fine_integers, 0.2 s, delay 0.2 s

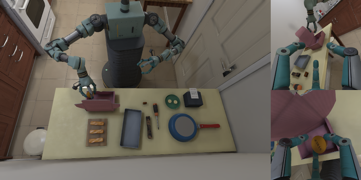R 556 -341 135, 57 10 -81, -76 -30 -57, 49, tips 0 -32 146, 29 16 147, -29 15 146. L 412 58 159, 28 -95 -9, -94 -26 -24, 67, tips 0 42 146, 36 -21 146, -36 -21 146. Base. Camera 959 -214 1079, -37 18 -91, 23 97 10
55569,-34108,13549,-21557,15234,-6018,4898,0,-3189,14628,2894,1605,14673,-2855,1549,14640,41222,5760,15925,13923,-13252,15278,6742,0,4196,14632,3606,-2068,14650,-3609,-2071,14649,0,0,0

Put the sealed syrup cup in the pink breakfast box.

59247,-24336,11341,-22366,15242,-6177,3408,0,-3212,14633,2276,1465,14571,-2428,1447,14532,41216,5834,15917,13914,-13252,15292,6794,0,4155,14718,3593,-2095,14698,-3601,-2099,14697,-4,-1,1
